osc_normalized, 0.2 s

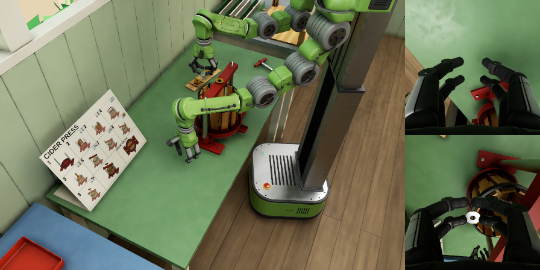R 524 37 255, -1 4 -100, -98 21 2, 2, tips 18 -13 128, 18 6 127, -18 18 131, -18 -18 131. L 573 421 130, 0 0 -100, 65 -76 0, 30, tips 18 23 147, 18 -23 147, -18 -23 147, -18 23 147. Base. Camera 467 1328 1228, 3 -68 -73, -100 -5 0

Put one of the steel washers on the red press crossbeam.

[0.010, 0.331, 0.164, 0.010, -0.021, 0.035, 0.96, 0.000, 0.000, 0.000, 0.000, 0.000, 0.000, 0.000, 0.000, 0.000, 0.000, 0.000, 0.000, 0.000, 0.000, 0.000, 0.000, 0.000, 0.000, 0.52, 0.000, 0.000, 0.000, 0.000, 0.000, 0.000, 0.000, 0.000, 0.000, 0.000, 0.000, 0.000, 0.000, 0.000, 0.000]
